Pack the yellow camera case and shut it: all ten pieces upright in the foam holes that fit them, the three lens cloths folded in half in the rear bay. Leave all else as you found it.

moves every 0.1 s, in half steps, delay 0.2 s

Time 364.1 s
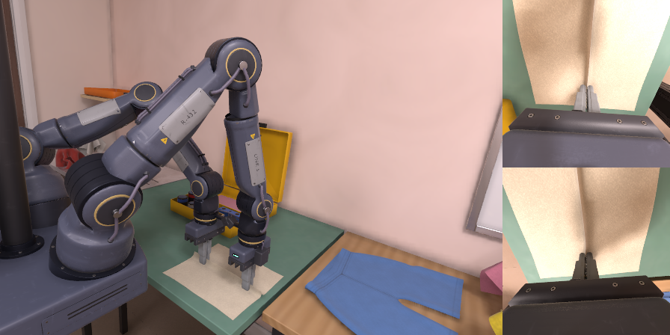C516 R503624412500600500561500579002e486490400 L472625436500600500439500421002e421517471

R496474499 L497472500
R497462500 L497460500
R497452500 L497454500
R499442501 L499444501
R499436501e456462471 L497436500501502501500
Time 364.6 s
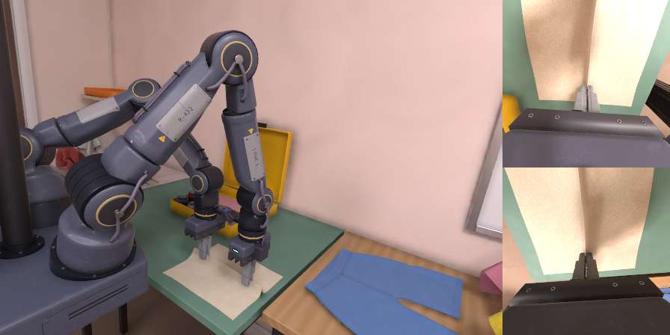C516 R503619412500600500561500579002e481485396 L472619437500600500439500421002e419513472

R497428503e450462465 L497426503
R496424507 L496424507
R492428514 L492428517
R488432527501500499500 L488432527501500499500e463470523
R483440540503500497500 L482440541503500497500
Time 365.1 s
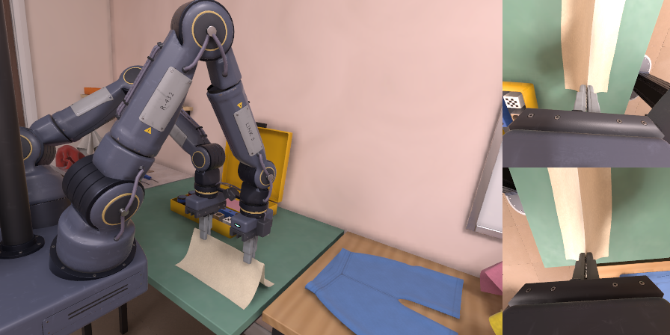C516 R503602413500600500561500579002e469476385 L471602438500600500438500421002e412503473

R481446551503500497500 L478448551506500497500
R478456560504500496500 L475456560506500497500
R475464562506500497500 L474464564504500499500
R474466567506500497500 L474466567503500497500
R474466567506500497500 L472466565506500497500
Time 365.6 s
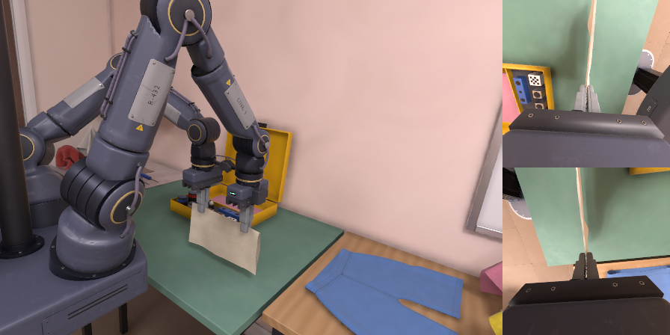C516 R498588425502600503561496579002e462473381 L467588450502600504438504421002e400496480

R474468564504500496500 L474466564506498497500
R474466567504500496500 L474466567506498497500
R474468567504500496500 L474468567506500497500
R475470568506498497500 L474470570506500497500
R478474571506498497500 L475474571506500497500
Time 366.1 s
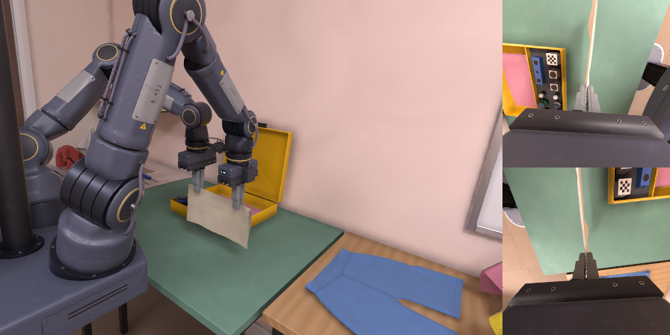C516 R492579442505600507561492579002e460472385 L460579467505600507439509421002e387490485

R481478571506500497500 L480478572504500496500
R484484574506500494500 L482484575507500496500
R485490575507500493500 L485488575507500496500
R490494576507500493500e488508555 L488494575507500496500
R491496578507500496500 L491498578507500496500
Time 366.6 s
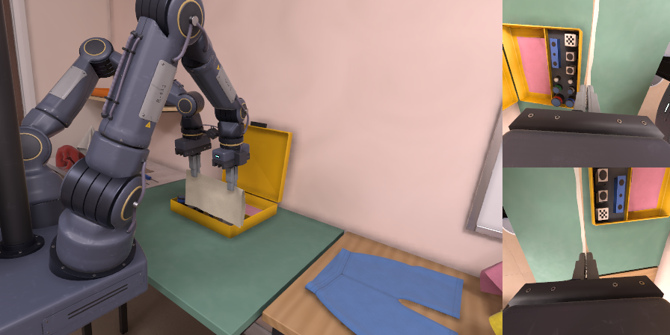C516 R487574461508599511560486579002e458473394 L455574485508599512439515422002e377488489

R491498575507500496500 L491498578508500494500
R491500575507500496500 L491498578508498494500
R492500576508500494500 L491498575506498494500e480512523
R495500576508500494500 L492500576506500494500
R501500576508500494500 L498500576507500496500
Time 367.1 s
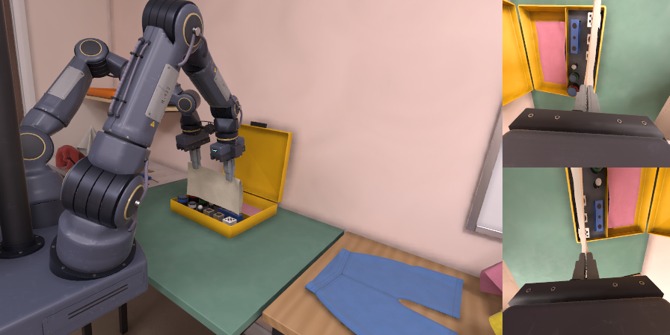C516 R484574481512598517560479578002e456476408 L453573505512598518441522422002e371490493

R508500575507500493500 L506500576508500494500
R518500573507500493500 L516500575508500494500
R525502572508500494500 L525502572510500493500
R538504567510500493500 L535504568510500493500
R543504562510500493500 L542504563510500493500
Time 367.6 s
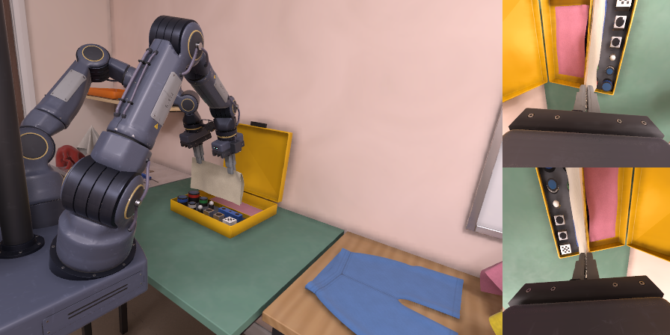C516 R486574501517596523558472576002e456483422 L454574525517596523442529424002e372494498

R547506560510500493500 L546506562508500494500
R547508560508500494500 L546508562508500494500
R549512559508500494500 L546512559508500494500
R547514557506500494500 L544514558507500496500
R542518552504500496500 L542518552506500497500
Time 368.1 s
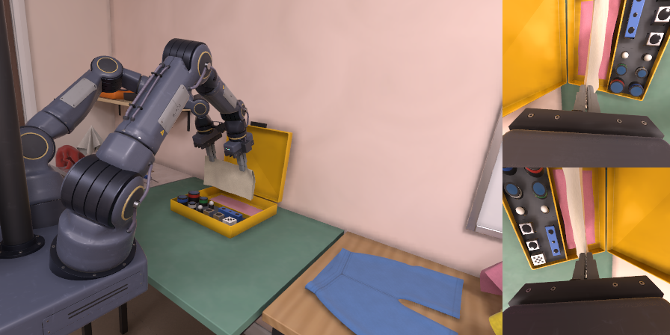C516 R497576518522593529557463574002e460493433 L465576542522593530443537427002e381503502

R539520549504500496500 L539520549504500496500
R536520541 L533520541
R530518535 L527516535503500497500
R523514525503500500500 L523512528
R517510520 L517510522504498499500
